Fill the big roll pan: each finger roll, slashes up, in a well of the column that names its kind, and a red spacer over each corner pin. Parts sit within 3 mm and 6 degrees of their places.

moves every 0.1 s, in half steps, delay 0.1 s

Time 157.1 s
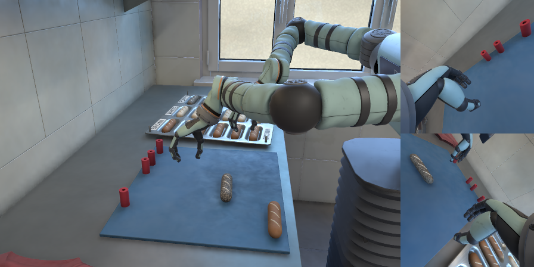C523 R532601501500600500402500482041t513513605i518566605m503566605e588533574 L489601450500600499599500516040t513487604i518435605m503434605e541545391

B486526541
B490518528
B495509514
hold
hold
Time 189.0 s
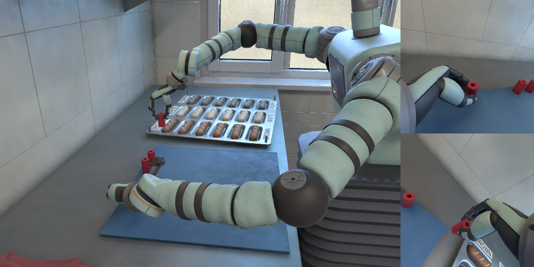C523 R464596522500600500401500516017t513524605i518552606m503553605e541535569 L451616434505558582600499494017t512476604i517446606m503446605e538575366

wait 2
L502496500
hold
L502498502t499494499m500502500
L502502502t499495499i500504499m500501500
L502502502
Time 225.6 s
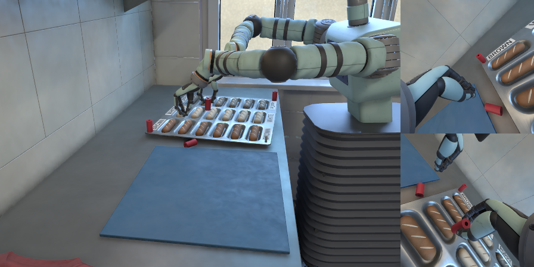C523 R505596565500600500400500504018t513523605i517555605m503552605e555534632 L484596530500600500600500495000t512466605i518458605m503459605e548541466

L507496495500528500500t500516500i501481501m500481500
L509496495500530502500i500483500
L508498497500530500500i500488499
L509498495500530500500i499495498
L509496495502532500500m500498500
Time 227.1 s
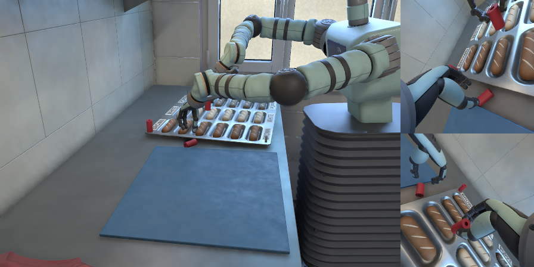C523 R505596564500600500400500504018t513523605i517555605m503552605e555534632 L488610526501600500569500427032t512483605i517438605m503438606e553555456

L504508500
hold
L502498500
hold
L502496500500502500500
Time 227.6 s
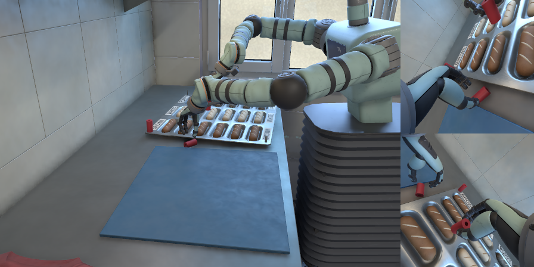C523 R505596565500600500400500504018t513523605i517555605m503552605e555534632 L488613526501600500568500427032t512483605i517438605m503438606e553557456

hold
hold
L506498503491500511500
L508500505480500522500
L507502507477500526500
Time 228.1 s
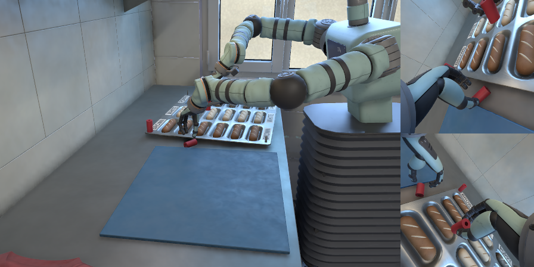C523 R505596564500600500400500504018t513523605i517555605m503552605e555534632 L488613526498600497568500427032t512483605i517438605m503438606e553556456

L505504507478500524500e495496512
L506506505478500524500
L506510505478500524500
L506516505480500522500
L506520503480500522500
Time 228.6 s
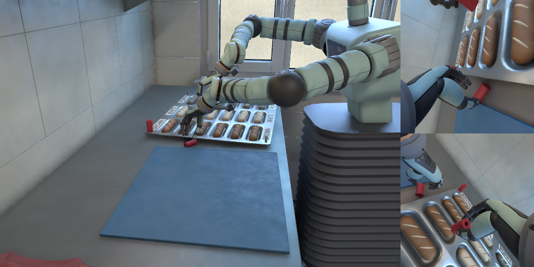C523 R505596565500600500400500504018t513523605i517555605m503552605e555534632 L488615527475594477568500427032t512483605i517438605m503438606e553556458

L506522501487500515500
L504522502
L502516500
L502508498t500495499i500502500m500504499
L502502500t500493499i500505500m500506499
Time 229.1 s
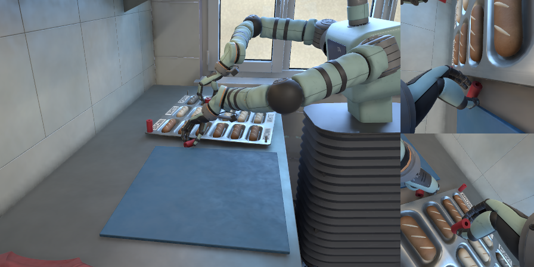C523 R505596565500600500400500504018t513523605i517555605m503552605e555534632 L488622527465588468568500427032t512483605i517438605m503438606e553561461

L502500500m500505500
Li500505500m500504500
Lt500497500i500505500m500504500
Li500505500m500505500
Lt500501500i501500500m500501500
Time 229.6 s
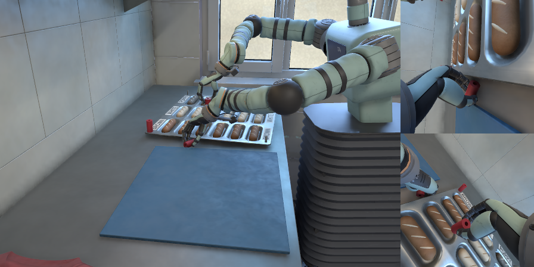C523 R505596565500600500400500504018t513523605i517555605m503552605e555534632 L488622527465588468568500427020t512476604i517444605m503444605e553562461

Lt501496499i500502499
Lt501493498i500503499m500501499
L502492500
L502486500i500504499m500503499
L502476500504500496500
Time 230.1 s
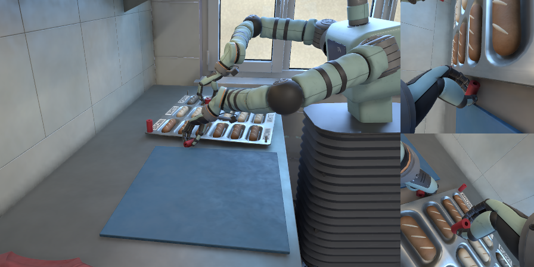C523 R505596565500600500400500504018t513523605i517555605m503552605e555534632 L488622527465588468568500427018t513476604i518445605m503445605e553562461

L502470498509500491500
L500474496513498485500
L501482492518494480500
L499484488522490478500
L499482486522488478500
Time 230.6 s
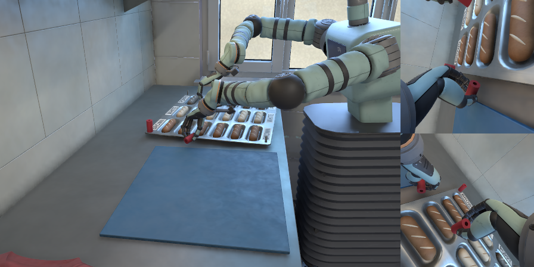C523 R505596565500600500400500504018t513523605i517555605m503552605e555534632 L488617526478595478570500429018t513476604i518445605m503445605e553557458

L500484482522486480500
L500486482522486480500
L501488484524486480500e505494488
L501490484524486482500e505496486
L502490482524488484500
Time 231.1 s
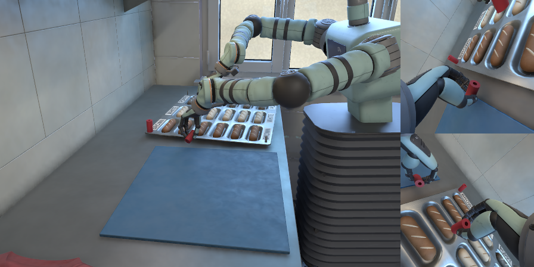C523 R505596565500600500400500504018t513523605i517555605m503552605e555534632 L489614522499600499579500439018t513476604i518445605m503445605e555555454

L502492482524488482500
L501492484524486482500
L502494482526486484500
L502494482526486484500
L502496482525486486500
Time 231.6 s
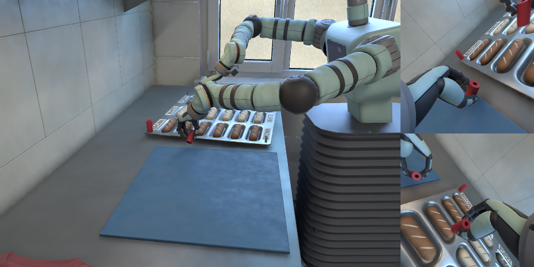C523 R505596564500600500400500504018t513523605i517555605m503552605e555534632 L489613518513596523586500449018t513476604i518445605m503445605e557556449

L504498482525486486500
L504500482527488486500
L501500484527488488500
L503502484527486488500
L503502484527486488500
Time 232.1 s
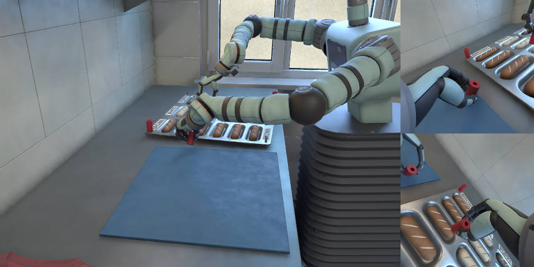C523 R505596564500600500400500504018t513523605i517555605m503552605e555534632 L489613514521585548592500460018t513476604i518445605m503445605e562562444

L503504484527486488500
L505506484529486491500
L505506484529486491500
L503506484529488493500
L503506484529488493500
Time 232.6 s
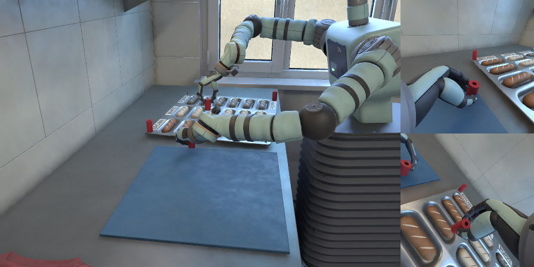C523 R505596564500600500400500504018t513523605i517555605m503552605e555534632 L489614510521567572596500473018t513476604i518445605m503446605e568571441

L505506486527488494500
L505506488522488496500
L505504490518490496500
L502500496512494497500
L502498498
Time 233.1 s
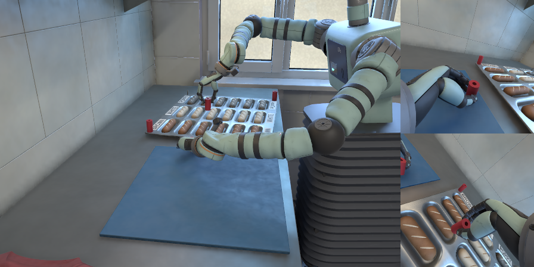C523 R505596564500600500400500504018t513523605i517555605m503552605e555534632 L490616507515548586598499483018t513476604i518445605m503446605e574581441

hold
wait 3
L502496504
hold
hold
hold
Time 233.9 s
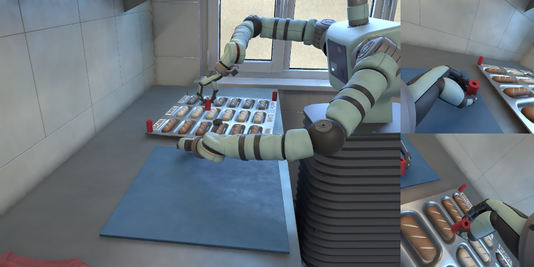C523 R505596564500600500400500504018t513523605i517555605m503552605e555534632 L490616507515548587599500483018t513476604i518445605m503446605e574581441

L502500500502500500500t499496499
L502506500i500503499
L502506502t499497500m500502500
L502504502t500498500i500502500m500501500
Lt500499500i500501500
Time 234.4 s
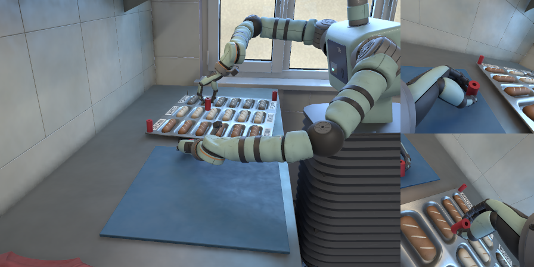C523 R505596564500600500400500504018t513523605i517555605m503552605e555534632 L490618507515547587599500483018t512477604i518446605m503446605e574583442

L502498500t501500500i500499500m500499500
Lt501501500i500498500m500498500
Lt500502500i500497500m500498500
Li500497500m500497500
L502496502498500502500t500506500i500494500m500493500
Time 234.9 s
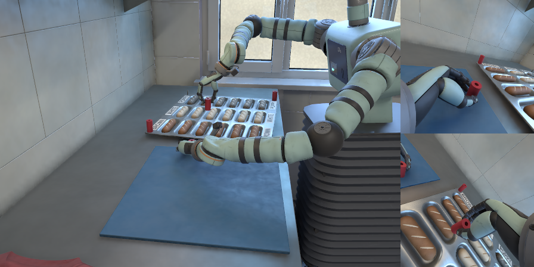C523 R505596564500600500400500504018t513523605i517555605m503552605e555534632 L489618507515547587599500483023t512478604i518443605m503444606e574583443

L504486502486500503500t500508500i500492500m500491500
L504476504471500505500e482446476
L504468504465500507500e476426476
L504462504465500507500e474418479
L504458504465502505500
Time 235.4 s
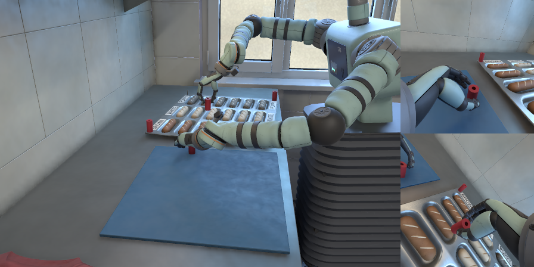C523 R505596564500600500400500504018t513523605i517555605m503552605e555534632 L490614507513564575599500483039t512486604i518435605m503434606e572573438

L504460504465502505500t501501500
R502496502 L504464504465500507500
L503472506465500507500
L503480506465500505500
L504488504463500505500
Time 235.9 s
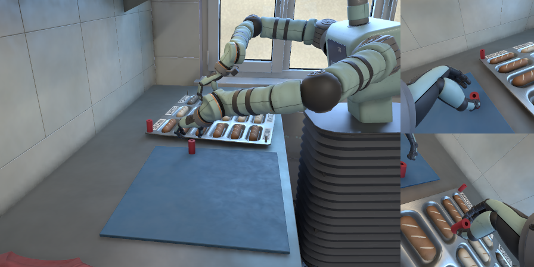C523 R505596565500600500400500504018t513523605i517555605m503552605e555534632 L490607507508586551598501483040t513487604i518435605m503434606e566551436

L503494506463500505500
L503496506465500507500
L501496506465500507500
L503498506465500505500
L503498506465500505500
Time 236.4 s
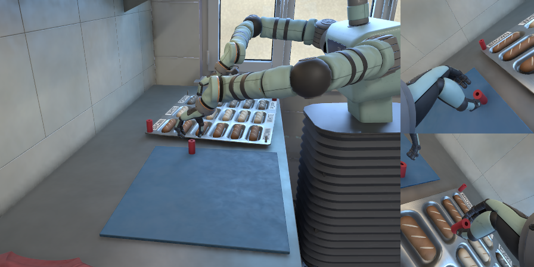C523 R505596565500600500400500504018t513523605i517555605m503552605e555534632 L490607507503598520599500483040t513487604i518435605m503434606e561544441

L503498506467500507500
L504496504480500504500
hold
L502496500498500500500
hold
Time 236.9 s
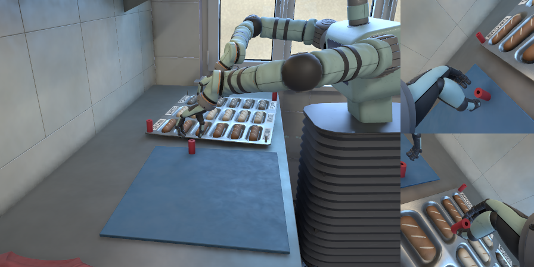C523 R505596565500600500400500504018t513523605i517555605m503552605e555534632 L490607507500600501599500483040t513487604i518435605m503434606e558542446

hold
L501502506t500499500m500501500
L499508512t500495500i500503500m500502500
L499514512t500499500i499500500m500501500
L501518506i500501500e493510511
L502520502e495510508
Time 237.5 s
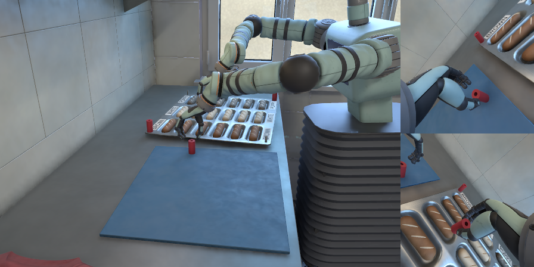C523 R505596565500600500400500504018t513523605i517555605m503552605e555534632 L489609509500600500599500483036t513484605i518436605m503436606e556544448

L502520500e497514508
L502516500
L504510500t500497500i500503500m500503500
Lt500495500i500505500m500506500
L502498502i500505500
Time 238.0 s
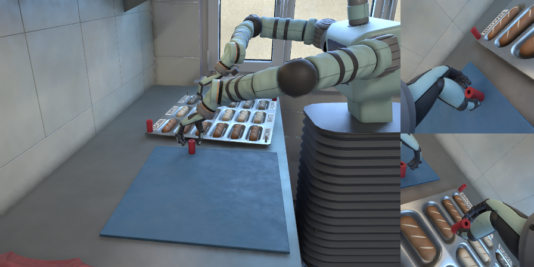C523 R505596565500600500400500504018t513523605i517555605m503552605e555534632 L489615509500600500599500483036t513485604i518437605m503436606e556546449

L502498502t500496500i500505500m500506500
Lt500496500i500505500m500506500
Lt500496500i500505500m500506500
Lt500496500i500505500m500506500
Lt500495500i500505500m500506500
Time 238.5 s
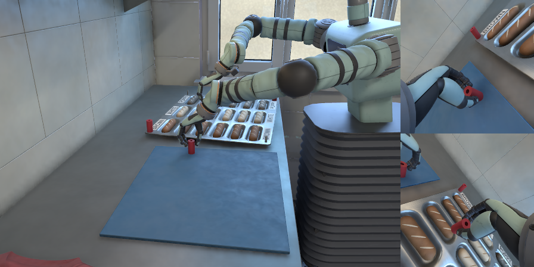C523 R505596565500600500400500504018t513523605i517555605m503552605e555534632 L489615509500600500599500483021t513479605i518445605m503446606e556547449

Lt499500500i500505500m500502500
Lt500496499i500502499m500501499
L502496500t500493498i500502498m500501498
L502490500i500501499
L502482500t500492498i499504499m500504499
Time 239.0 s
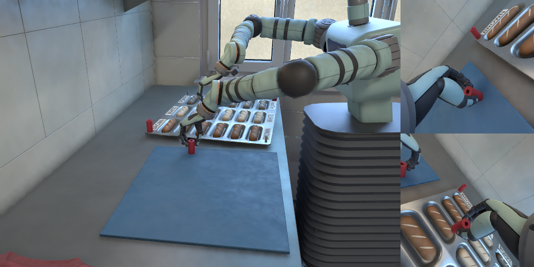C523 R505596565500600500400500504018t513523605i517555605m503552605e555534632 L489615509500600500599500483018t513478605i518448605m503448606e556547449

L502466500
L504450500t500494499i499505499
L504438500
L502434500
L502442502500502500500
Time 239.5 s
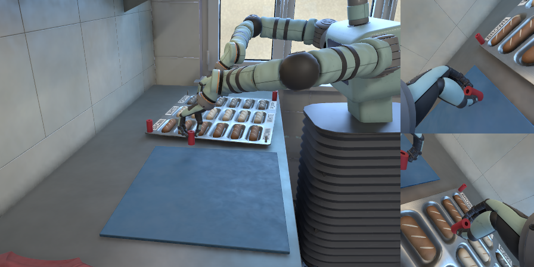C523 R505596565500600500400500504018t513523605i517555605m503552605e555534632 L489605509500600500599500483017t513477605i517448605m503449606e557541447

L502456500
L502474500
hold
hold
hold
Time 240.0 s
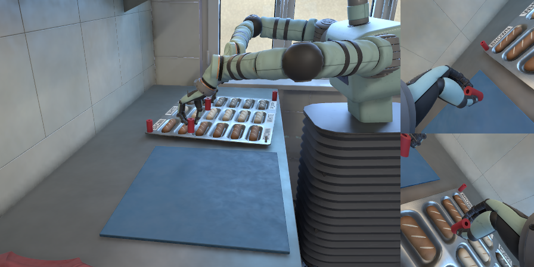C523 R505596565500600500400500504018t513523605i517555605m503552605e555534632 L489596509500600500598500482017t513478605i517448605m503449606e557536446

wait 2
B499494501
B496484504
B493473507
B491462509
L505492511 B490453510
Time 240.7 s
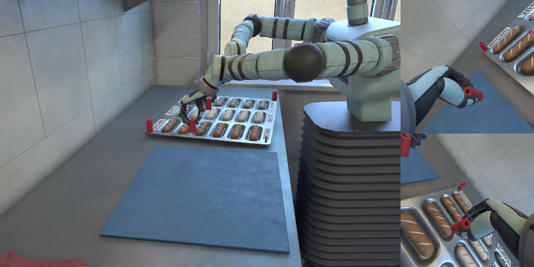C523 R506596568500600501400500503018t513523605i517555605m503552605e556534638 L491596513500600501599500483017t513478605i517448605m503449606e560536452

B488446512
B487441514
B486438515
B486438515
B486438514
